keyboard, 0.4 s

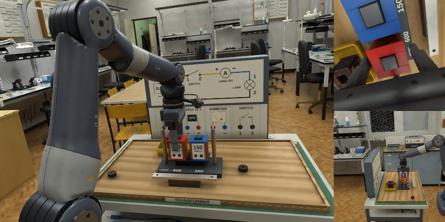R 3 325 762, 0 100 0, -24 0 -97, 75. Camera 1294, -3 27 96, 99 10 0

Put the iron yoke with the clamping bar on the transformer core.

> d1 r56 s17 x27
